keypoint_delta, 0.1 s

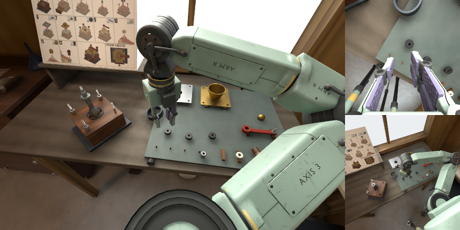R -27 365 305, 0 100 1, 89 0 45, 32. Base. Camera 485, 0 75 66, 100 0 0

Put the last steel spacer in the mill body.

R547518475501500500503500496 B500500500
